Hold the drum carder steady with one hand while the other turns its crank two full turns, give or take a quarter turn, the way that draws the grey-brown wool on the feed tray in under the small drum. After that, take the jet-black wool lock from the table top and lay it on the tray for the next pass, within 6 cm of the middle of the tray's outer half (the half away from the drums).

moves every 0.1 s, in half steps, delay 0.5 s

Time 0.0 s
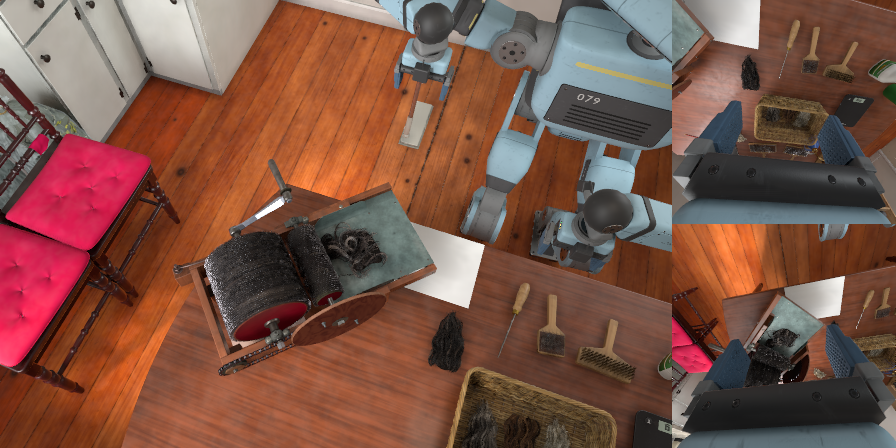C562 R548729457500600500594501466094e520717547 L618746361500600500594500466094e709741366

hold
R500506500 L500506500
R500520500e500520500 L500520500e500518500
R500536500e500536500 L500536500e500536500
R499546498e500546500 L499546498e500546500
R499548498e497548499 L500548500e500546500
R500546500e498546501 L500546500e500544500
R501534502e503534501 L500534500e498536501
R501516502e504518500 L500518500e498522501
R500502500
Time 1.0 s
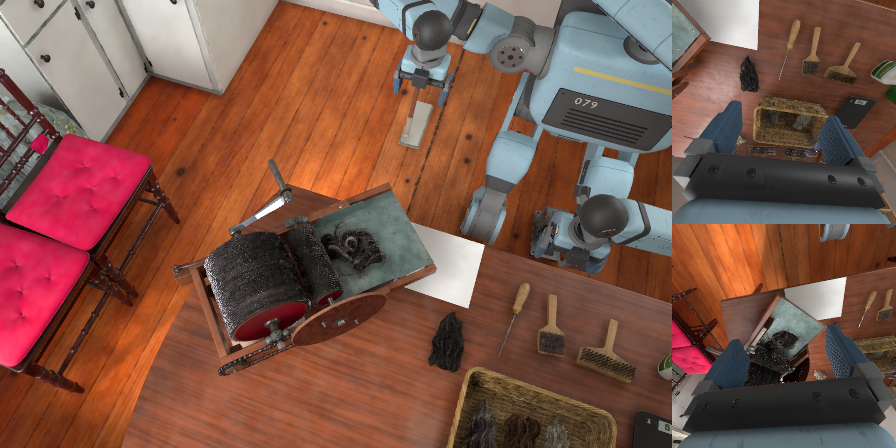C562 R548734457500600500594500466094e520721547 L618751361500600500594500466094e709746366

hold
R500502500
hold
R500502500500500500471 L498502501500500500481
R496502497501504488500 L492512506498498505500e505498497
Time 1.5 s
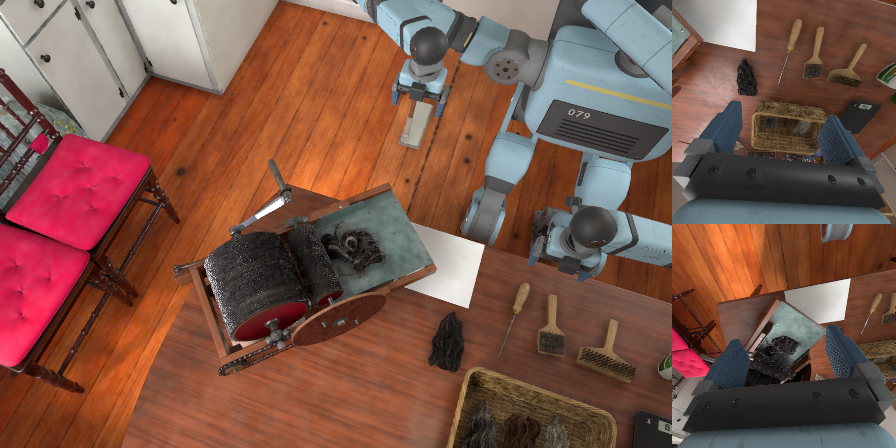C562 R548743457500600500594501466094e520731547 L618760361500600500594500466094e709756366

R491506491503512474500 L480528514494494510500e513498496
R485512487506518462500 L471542519490492516500e519496493
R482514486506520453500 L465552524490492520500e519504493
R481514485506520448500 L467556523492490524500e514520493
R479514484506522448500 L466556521494490523500
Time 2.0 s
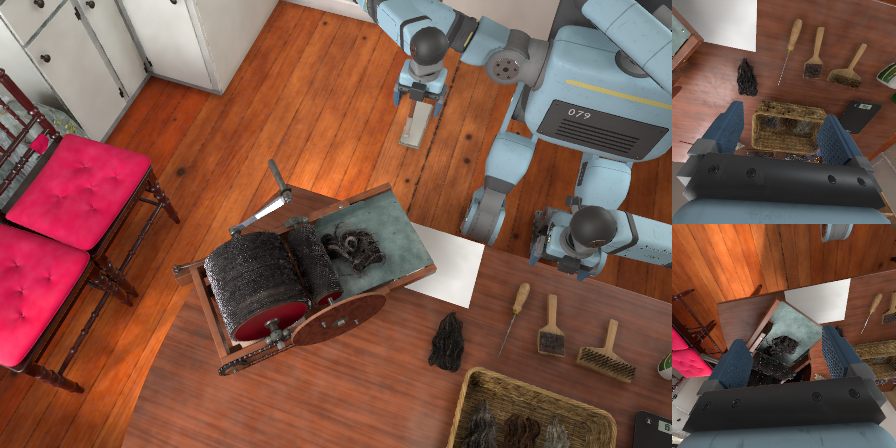C562 R548743457503600501593498465065e520732547 L617761362498600499594501466075e709756366

R477514485507522450500 L469552518494492525500
R476516487505522451500 L470550517494492525500
R475514485504522449500 L472544516495492527500e509558500
R473514486506522448500 L471542514497494526500e508562503
R471516487506522448500 L474540511497494526500
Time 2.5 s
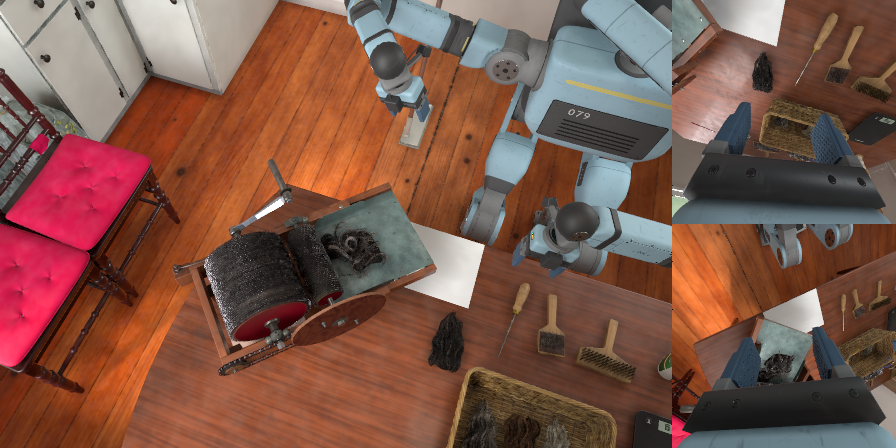C562 R543747453545589501576462447065e517743545 L608775367481598490595516474075e713759365

R470516488504524449500 L476538510497494526500
R468516489505524451500 L474534511500494527500
R466516490505524451500 L476532510500494527500
R464518491505524451500e520590499 L478530509500496527500
R462518492504526449500e523580506 L477528507500498527500
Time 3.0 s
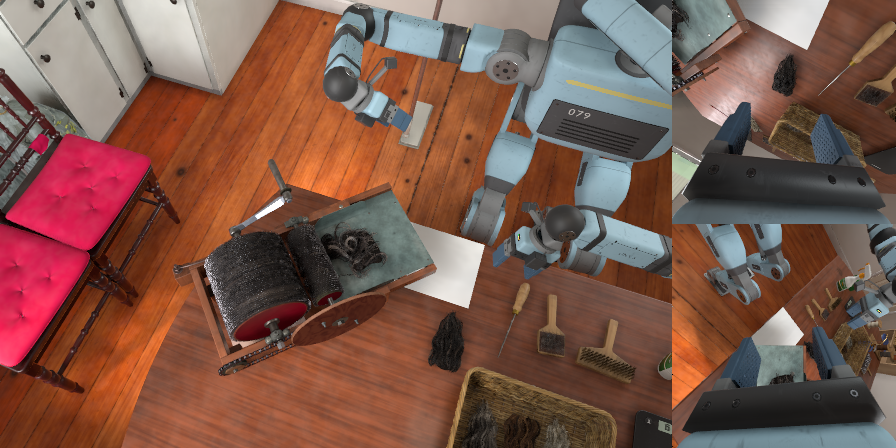C562 R536751449582557491537437432065e515764543 L601787371458589484590538480075e715774365

R462518492504526449500 L478526504500498527500
R461518493505526451500 L479526503500498527500
R459518493505526451500 L480524505500500527500
R457516494505526451500 L480524505500500527500e513544514
R457518494505526451500 L480526505500502527500e514546515
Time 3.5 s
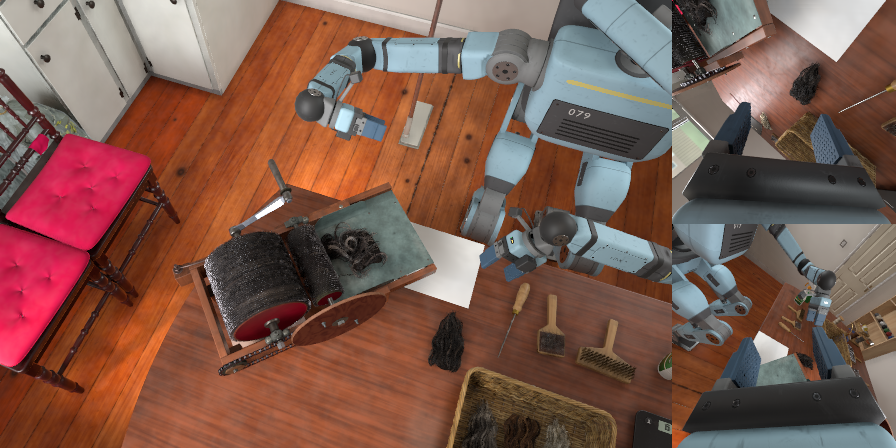C562 R527755446595519474493434425065e518786542 L594795374440578481580558483075e717784366

R455518495506528453500 L481528507502504528500e511550519
R455518495506528453500 L482528509502504528500
R456518497505528451500 L481530511502506526500
R454516498505528451500e539544521 L480534514502508526500
R454516498505528451500e537536522 L481534516503510525500
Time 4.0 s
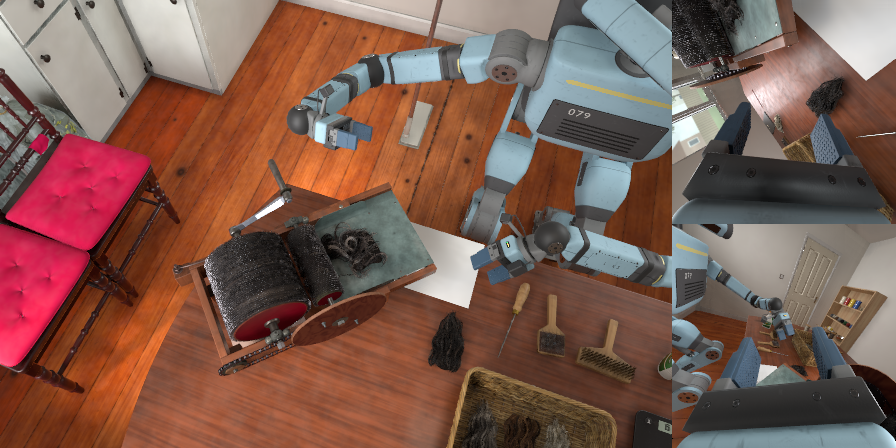C562 R516759444584478451446452430065e526806545 L589802375422560480563576483075e720797369

R456516497505526451500 L481534520504512522500
R457516499505526451500 L481536525506514522500
R457516499508528452500 L482536527508516521500
R459516498508528452500 L482532527510516520500
R462514499506528453500 L482528527511514519500
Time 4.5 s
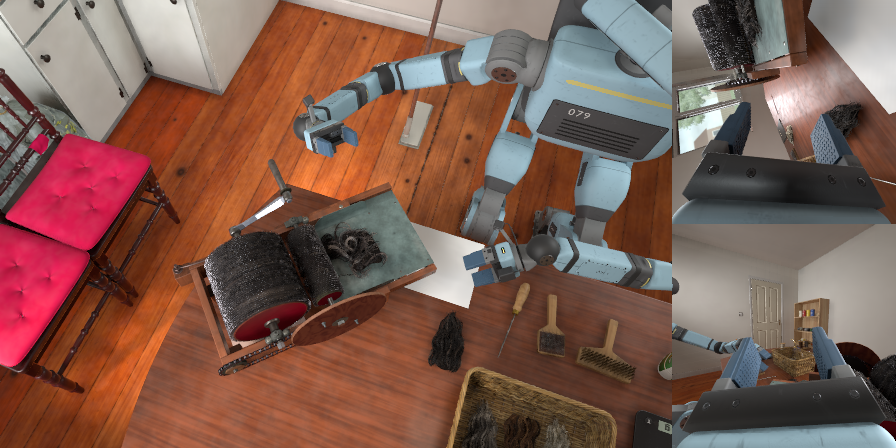C562 R503764443550449430416488448065e537820549 L583811378409539487541589482075e723812376

R462514499505528451500 L484524526512512521500
R464512500505528451500 L483518520514510520500
R469512500505528451500 L482514513518508518500
R470512502507528450500 L486510507517504516500
R472514502507526450500 L489506501512500512500
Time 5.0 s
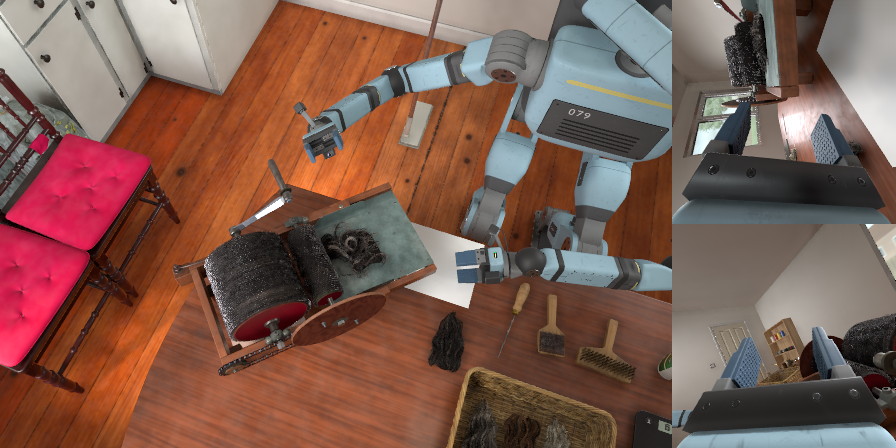C562 R492768443504441420410533471065e547828554 L578820385402520502520597485075e723818380

R475512503505526451500 L495502498508498507500
R475514503505526451500
R478516504507526450500e489504478 L500502500
R482516504507526450500e486504471
R482518504507526450500
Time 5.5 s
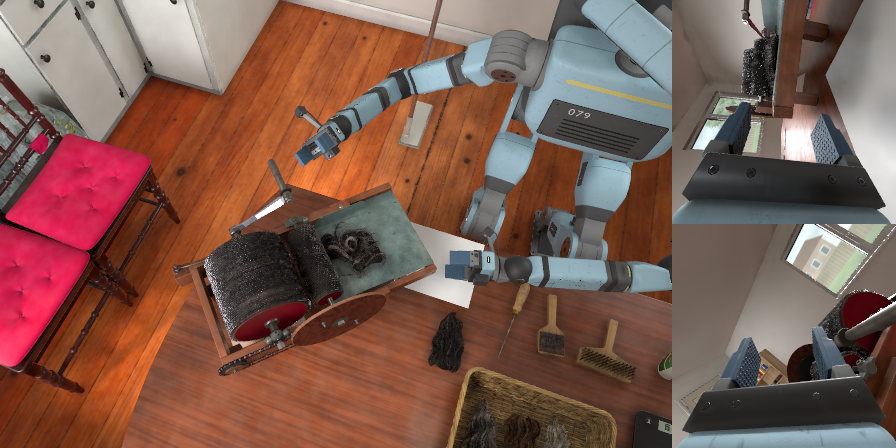C562 R482772443454457422434575498065e553833556 L573824389401501510501600499075e719815379

R482518504507526450500
R482520504507524450500
R483520502507522450500
R481518503508524449500
R481516503510524448500
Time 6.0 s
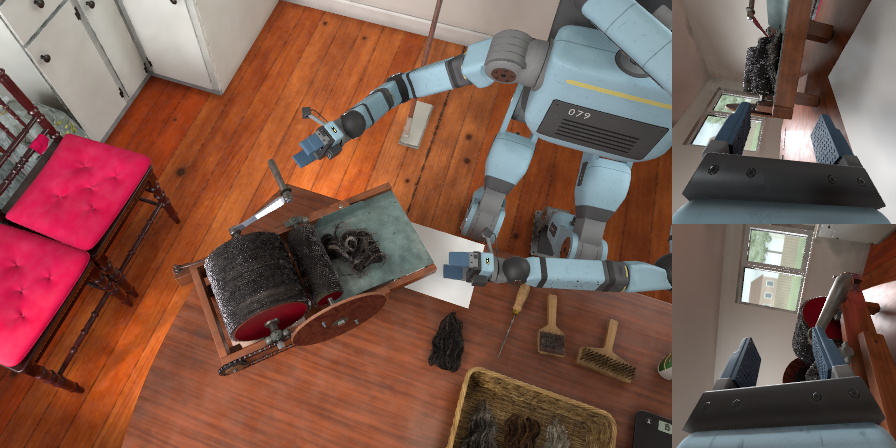C562 R476776444423491437477596514065e549833550 L573824388400500509500600500075e718816380

R484512503509520455500
R487510504507514465500
R491506504505508478500
hold
hold
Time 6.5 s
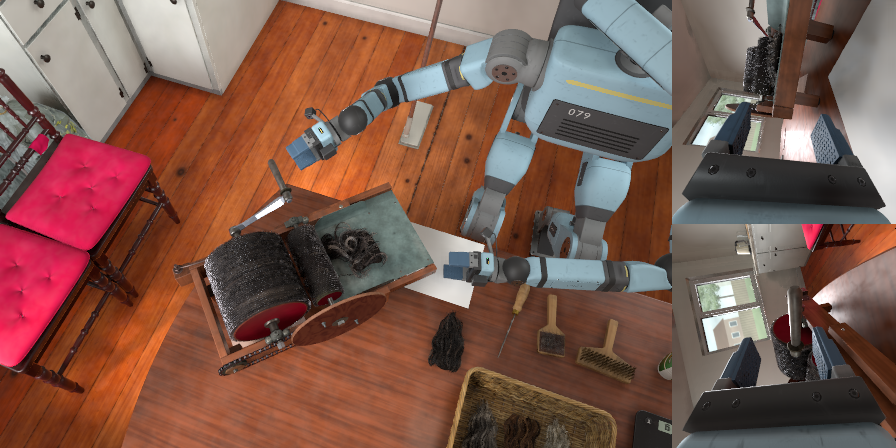C562 R471781445416530454523595520065e541828542 L573824388400500509500600500075e718816380

R471518487 L463498502
R444536476500502500500 L427498505
R436542474 L417498507
R447534477500500500475 L427500507500500500475
R464522482 L449498505
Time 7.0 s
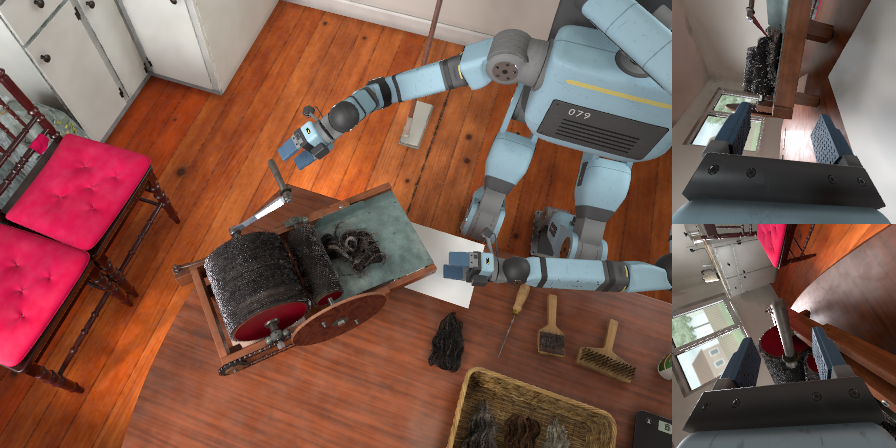C562 R469783445422550464546586521065e533822536 L573824388400500509500600500075e719816380

R477516489 L468500502
R488508495 L485500501
hold
R500498500
R500500500499500503460 L502502499499500498460
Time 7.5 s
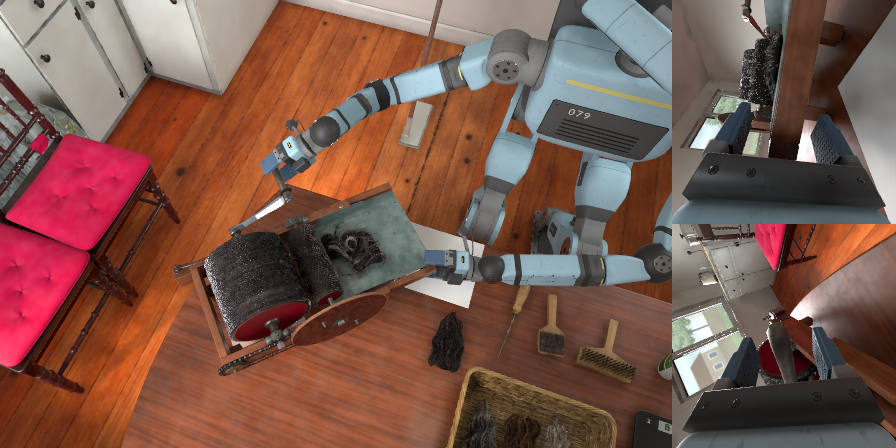C562 R455791439422551464546586521064e531820531 L554824390400499510499600500056e699806383

L500502500499500498460
R500500500500500500500 L500496500500500500469
L500496500500500500500
hold
hold
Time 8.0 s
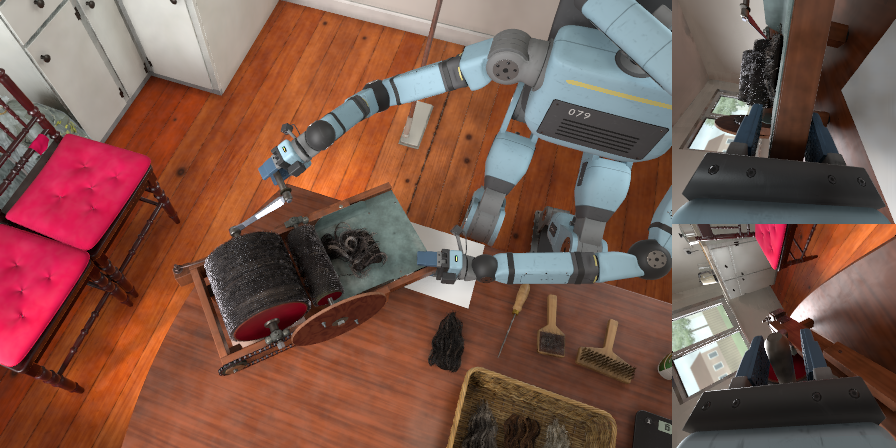C562 R453792439421550464546586521030e531820531 L553824390400500509500600500040e697805384

hold
hold
hold
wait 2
R525492510500504500500 L510498493500502500500
R551486517500508500500 L521498483
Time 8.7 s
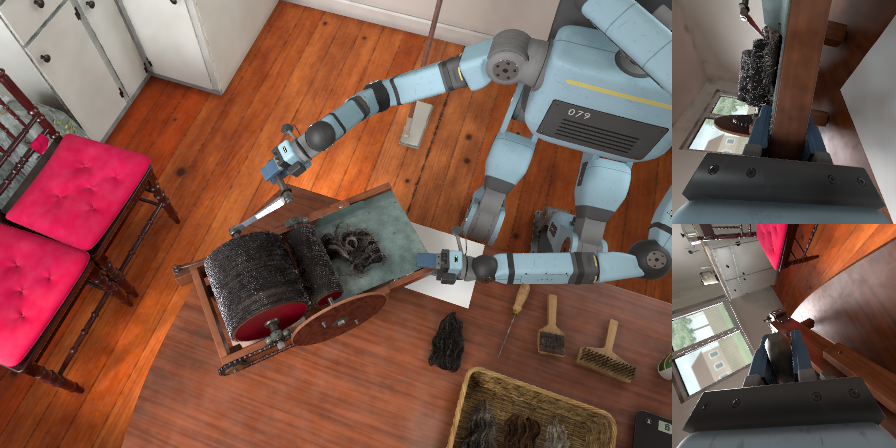C562 R453793439421550464545587521020e531820531 L553824390400500509500600500031e697805384

R576478523500512500500 L533496473500504500500
R587474522500514500500 L542498464500502500500
R580478514501514502500e515520499 L539498465500500500500
R571482508501512502500 L534498470
R547482501501508502500 L523498482
L513498496500496500500
R521484497
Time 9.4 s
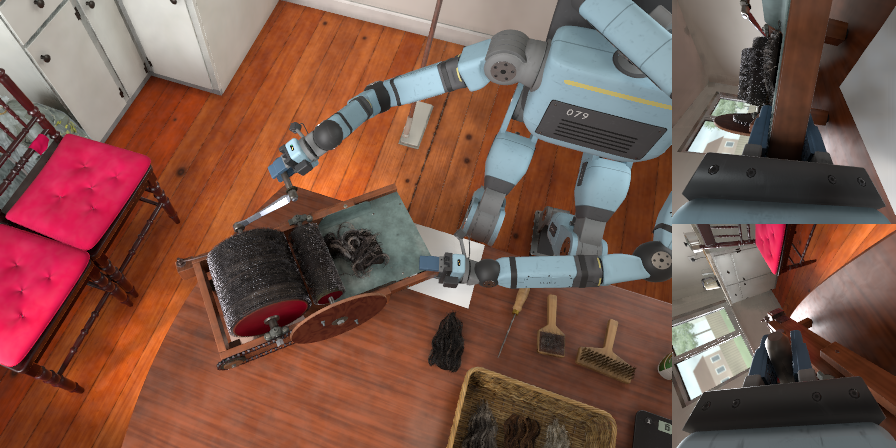C562 R460793442420551468547586518020e533823533 L555824387401500513500600500031e699799380

hold
hold
hold
hold
hold
